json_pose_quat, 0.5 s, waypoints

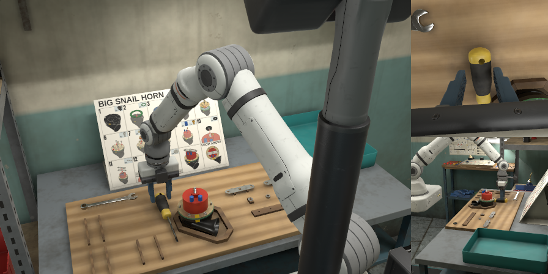R 609 205 918, 0 0 -100, -1 -100 0, 39. Base. Camera -400 420 1704, 82 -29 -50, -34 -94 -1
{"arm": {"position": [0.609, 0.205, 0.918], "rotation": [0.002, -1.000, 0.004, 0.001], "gripper": 0.039}, "base": [0.000, 0.000, 0.000]}

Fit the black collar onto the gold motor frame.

{"arm": {"position": [0.595, 0.176, 1.002], "rotation": [0.001, -0.995, 0.097, 0.004]}}
